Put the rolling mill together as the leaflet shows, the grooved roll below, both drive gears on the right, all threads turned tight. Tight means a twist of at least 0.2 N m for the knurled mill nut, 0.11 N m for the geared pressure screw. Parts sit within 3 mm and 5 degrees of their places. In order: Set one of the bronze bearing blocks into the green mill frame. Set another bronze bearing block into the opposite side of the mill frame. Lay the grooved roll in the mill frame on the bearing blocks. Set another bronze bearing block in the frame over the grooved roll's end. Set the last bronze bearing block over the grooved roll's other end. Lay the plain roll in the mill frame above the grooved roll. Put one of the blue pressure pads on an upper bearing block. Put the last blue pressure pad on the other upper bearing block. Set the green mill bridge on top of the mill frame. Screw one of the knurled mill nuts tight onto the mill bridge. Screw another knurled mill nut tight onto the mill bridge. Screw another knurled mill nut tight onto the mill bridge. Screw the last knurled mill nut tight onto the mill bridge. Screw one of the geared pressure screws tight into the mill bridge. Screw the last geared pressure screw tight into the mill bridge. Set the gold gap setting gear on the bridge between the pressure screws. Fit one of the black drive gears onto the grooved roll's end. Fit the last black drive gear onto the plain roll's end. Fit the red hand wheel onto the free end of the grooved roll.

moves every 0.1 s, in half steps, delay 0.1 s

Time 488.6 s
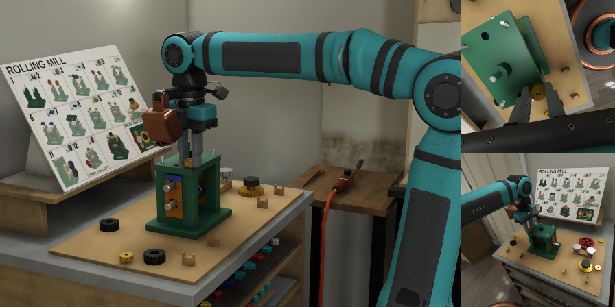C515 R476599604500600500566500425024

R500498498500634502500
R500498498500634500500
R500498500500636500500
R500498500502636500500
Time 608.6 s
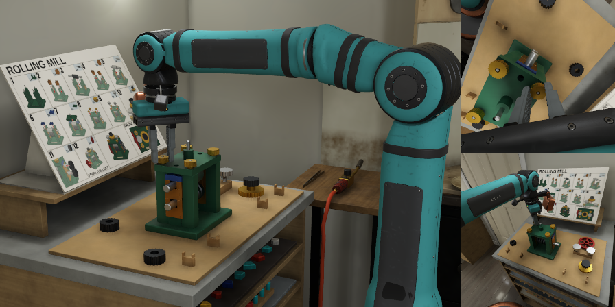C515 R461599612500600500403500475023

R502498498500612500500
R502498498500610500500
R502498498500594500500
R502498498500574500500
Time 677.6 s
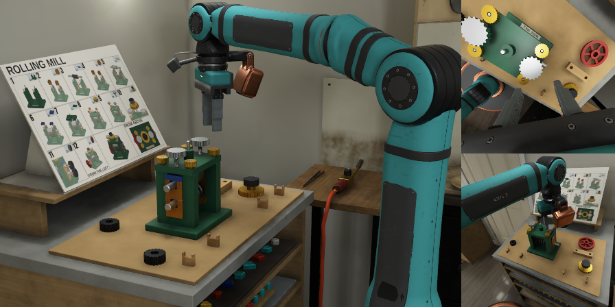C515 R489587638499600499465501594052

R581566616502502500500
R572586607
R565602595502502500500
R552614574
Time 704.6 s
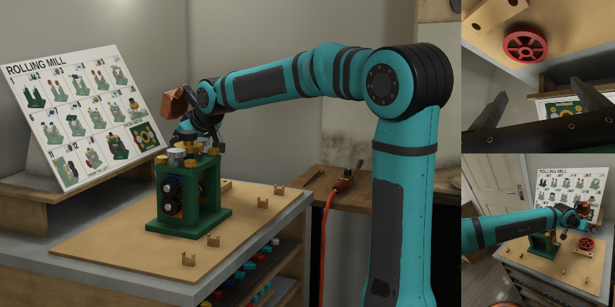C515 R468615679458573555429511431106

R523572514
R510540503498504504500
R504516498
hold
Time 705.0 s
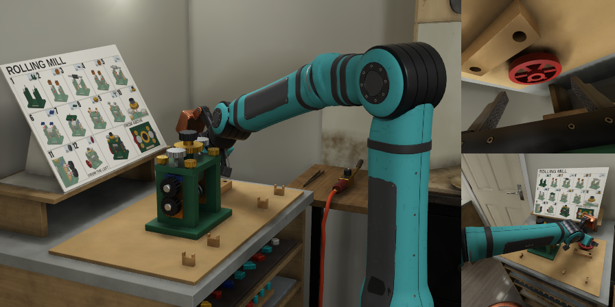C515 R472628682454571554423500436106

hold
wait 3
R500496496
hold
hold
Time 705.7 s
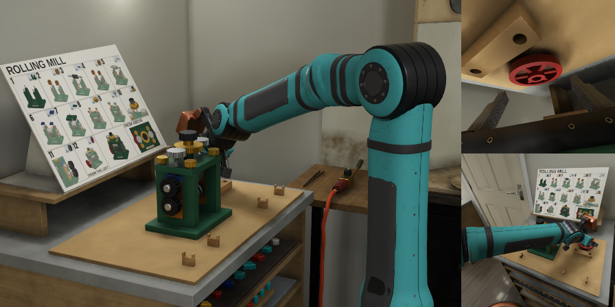C515 R472628682455571554423500436106

hold
R502506496
R502514496
R502528496
R502532498
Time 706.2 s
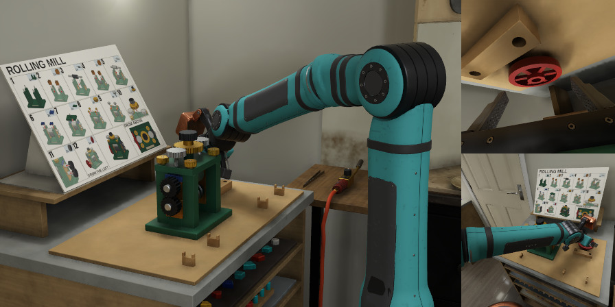C515 R472629682455571554423500436106

R502530498
R502520498
hold
R502500498500500500460
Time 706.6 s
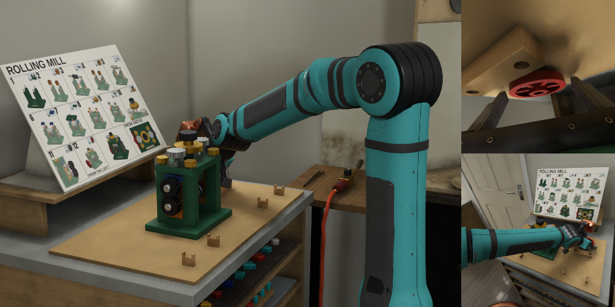C515 R472634682455571554423500436106

R502498498500500500460
R502498498500500500460
R500498498500500500490
R500494498500500500490
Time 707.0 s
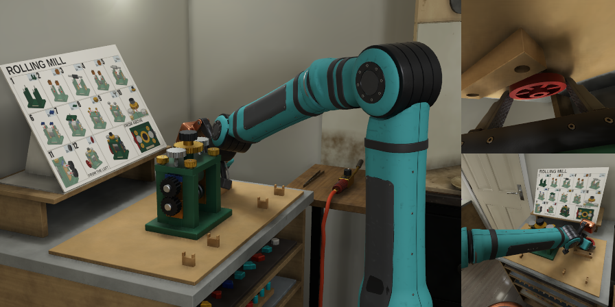C515 R472635682455571554423500436089

R500480498500500500490
R502462498498500500500
R503442492482496497500
R507430483459490493500
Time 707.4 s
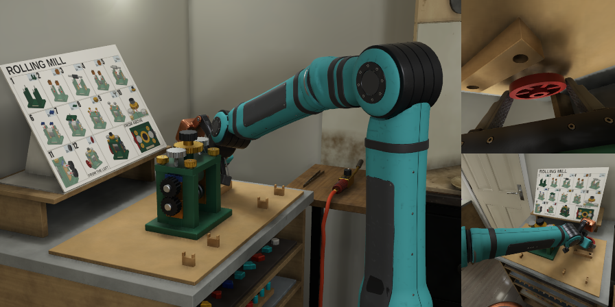C515 R472632682455571553423499436089

R512432473435486491500
R517440465421482488500
R525448456409488489500
R532454447395502488500
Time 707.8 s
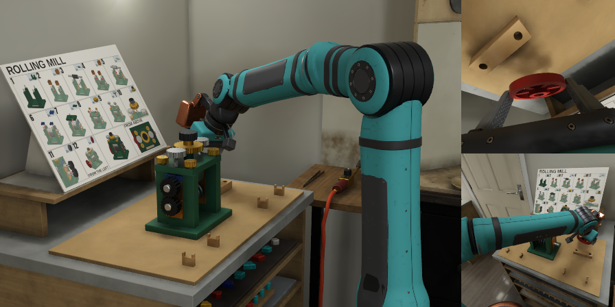C515 R474621677457588519428479434089

R538460441387526484500
R540470441384548475500
R540476445389564462500
R540484449396572450500
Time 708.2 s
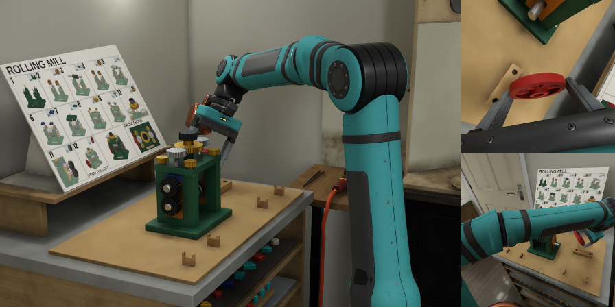C515 R480616668463587467416454471089

R542490451408574443500
R545498453425574439500
R549506452446564444500
R553520452469544460500
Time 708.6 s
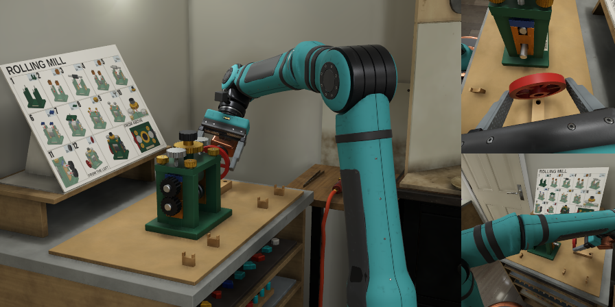C515 R487615660468573439406484531089

R545528455
R518526467
R490518473
R474506468
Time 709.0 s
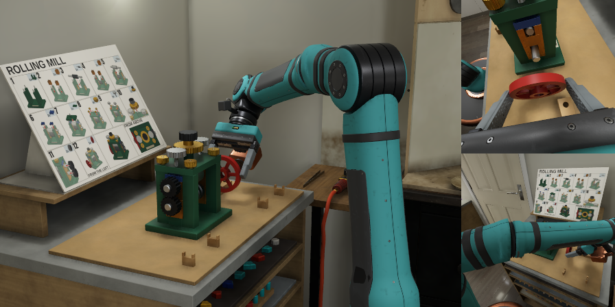C515 R493620653468571437410500544089

R471500458500500500500
R476494454
R483494461
hold
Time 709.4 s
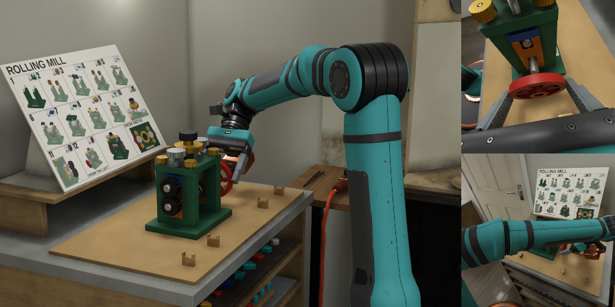C515 R488621647469571437410500544089

hold
hold
R502496498
R500496494
R497496490
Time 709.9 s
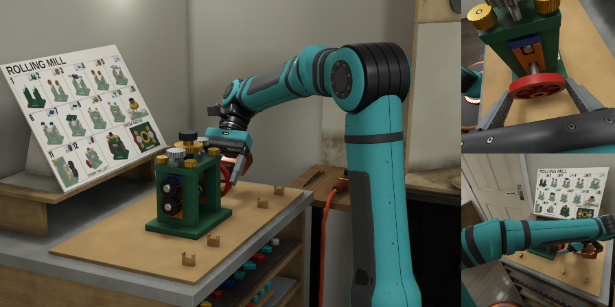C515 R487621645469571437410500544089

R497496486
R497496488
R497496490
R497498492
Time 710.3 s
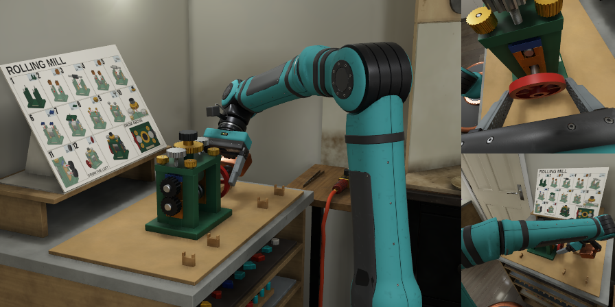C515 R486621643469571437410500544089

R497498492
R499496490
R497496488
R497496486
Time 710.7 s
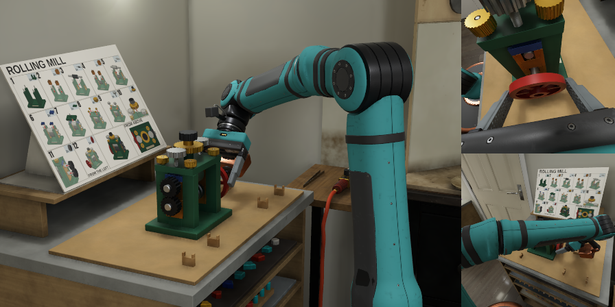C515 R485621642469571437410500544089

R495496486
R495496486
R495496484
R495496484
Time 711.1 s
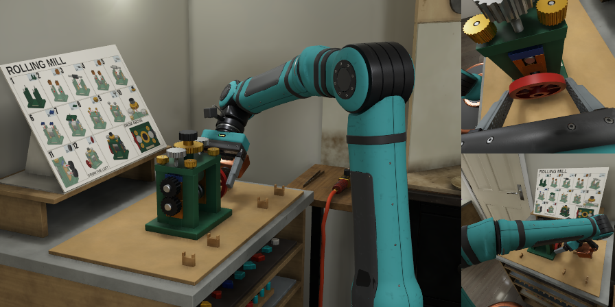C515 R485621640469571437410500544089

R495496484
R495496486
R497496488
hold
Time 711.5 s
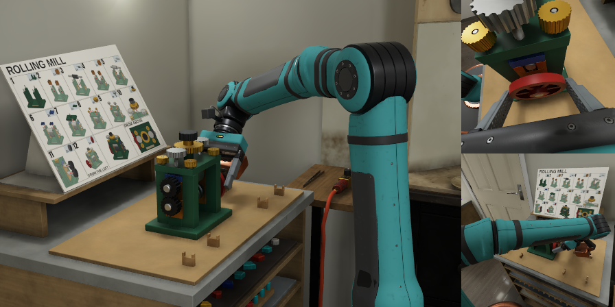C515 R483621638469571437410500544089

hold
hold
R500496498500500500511
hold
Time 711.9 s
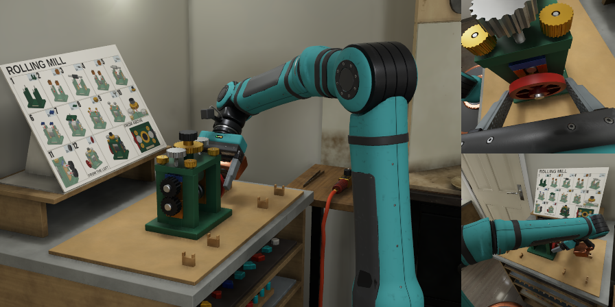C515 R483621637469571437410500544089

hold
R502498498
hold
R509498509
R516498527
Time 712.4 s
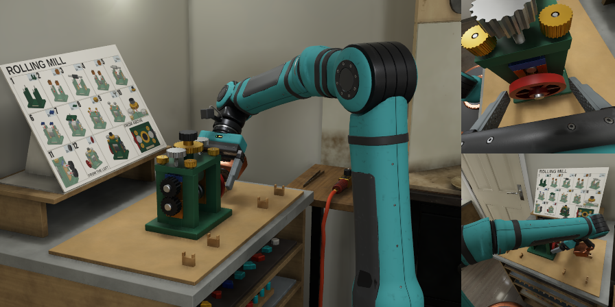C515 R483621637469571437410500544100

R528498550
R535498570
R540498577
R538494577
